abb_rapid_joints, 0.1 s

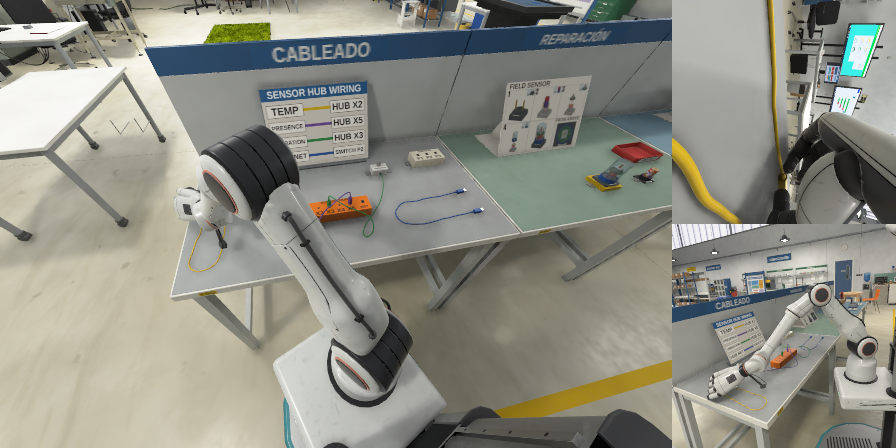R joints -17 34 106 16 -27 -68, 801 171 6, 72 -41 -56, 49 87 0, 11, tips 23 43 155, 25 90 156, 9 61 105, -14 57 94, -30 56 85. Torso joints 447. Base. Camera 5 115 658, 53 -35 -77, -55 -84 0
MoveAbsJ [-16.9,33.5,106.2,16.0,-26.9,-67.7], vmax, fine, tool0;
g_MoveTo 11.2;
Set_thumb [23.1,43.2,154.5];
Set_index [24.6,89.9,156.4];
Set_middle [9.1,61.5,104.9];
Set_ring [-13.7,57.1,93.7];
Set_little [-30.2,55.6,84.5];
Set_torso [446.7];
Set_base [0.0,0.0,0.0];

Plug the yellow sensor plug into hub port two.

MoveAbsJ [-16.9,34.0,106.2,16.2,-27.1,-67.7], vmax, fine, tool0;
g_MoveTo 4.6;
Set_thumb [25.1,48.2,154.5];
Set_index [25.6,84.9,156.4];
Set_middle [8.9,62.0,104.9];
Set_ring [-13.7,57.1,93.9];
Set_little [-29.9,55.6,84.5];
